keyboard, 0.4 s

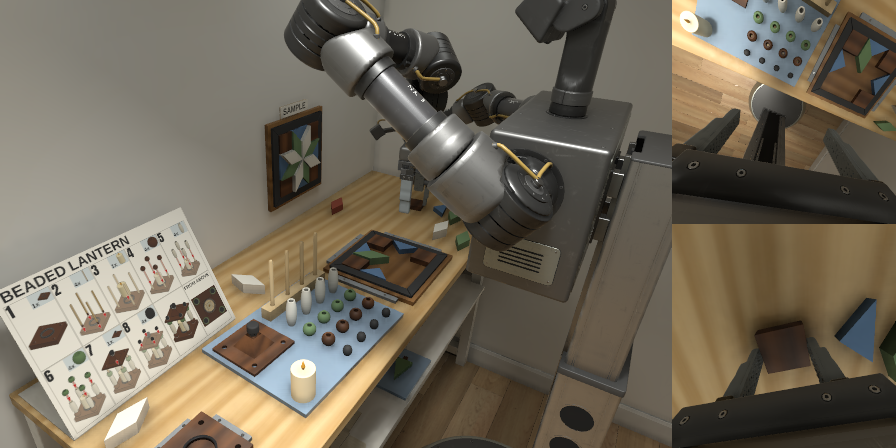R 310 752 1609, 0 100 0, 92 0 -39, 58. L 172 426 935, 0 100 0, 38 0 92, 110. Base. Camera 779, 1 47 88, 100 -3 0

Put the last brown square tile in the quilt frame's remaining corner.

R> a3 r29 s10 x10
